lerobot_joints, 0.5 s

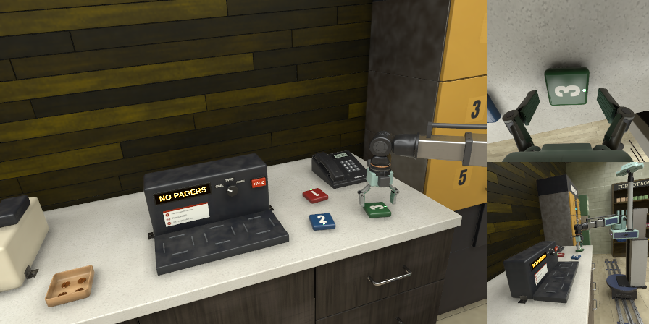R joints -44 88 102 102 0 -88 60, 525 462 35, 0 0 -100, -27 -96 0, 96. Torso joints 672. Base. Camera -318 1141 660, 89 -22 -39, -28 -96 -9
{"j1.pos": -44.2, "j2.pos": 88.3, "j3.pos": 101.7, "j4.pos": 101.7, "j5.pos": 0.0, "j6.pos": -88.4, "j7.pos": 59.8, "grip.pos": 100, "t1.pos": 672.1, "forward.pos": 0.0, "left.pos": 0.0, "turn_left.pos": 0.0}

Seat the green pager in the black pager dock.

{"j1.pos": -44.2, "j2.pos": 86.6, "j3.pos": 102.2, "j4.pos": 102.2, "j5.pos": 0.0, "j6.pos": -86.7, "j7.pos": 59.8, "grip.pos": 100, "t1.pos": 672.1, "forward.pos": 0.0, "left.pos": 0.0, "turn_left.pos": 0.0}
